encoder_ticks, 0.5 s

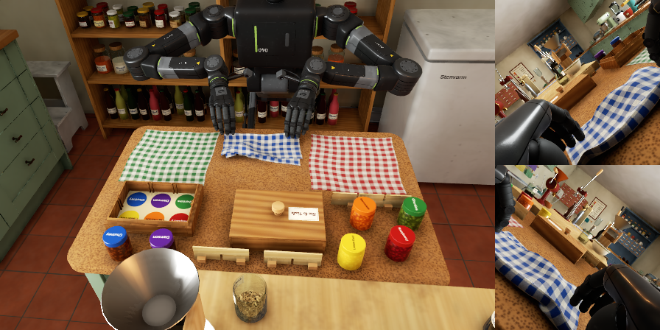R joints 77 53 -77 134 15 -69 74, 507 -117 890, 47 13 -87, 84 22 49, 32, tips 15 23 125, 21 70 126, 4 70 125, -13 71 122, -27 73 109. L joints 76 44 -77 131 13 -75 73, 512 76 890, 48 -13 -87, -84 23 -49, 32, tips 15 -23 125, 21 -70 125, 4 -70 125, -12 -71 122, -28 -73 109. Torso joints 189. Base. Camera 1469 63 1590, -75 -10 -66, -10 99 -3
2923,2649,1168,3574,2217,1265,2890,32,15,23,125,21,70,126,4,70,125,-13,71,122,-27,73,109,2914,2547,1176,3543,2197,1196,2882,32,15,-23,125,21,-70,125,4,-70,125,-12,-71,122,-28,-73,109,189,0,0,2048

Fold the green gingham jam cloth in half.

2945,2651,1179,3613,2295,1210,2878,38,15,21,125,21,73,126,4,73,125,-13,74,122,-27,76,109,2939,2545,1178,3594,2268,1123,2888,38,15,-21,125,21,-74,125,4,-74,125,-12,-74,122,-28,-76,109,191,0,0,2048
